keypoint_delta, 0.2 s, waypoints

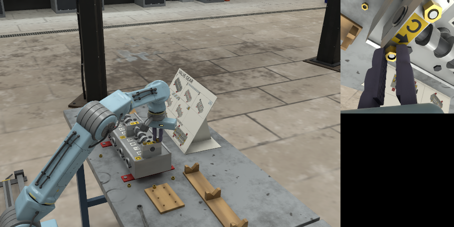R -44 739 1308, -1 100 -1, -97 -1 25, 12. Base. Camera 922, 1 43 90, 100 -1 0

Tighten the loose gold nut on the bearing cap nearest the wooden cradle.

R501500503486500494517500504 B500500500
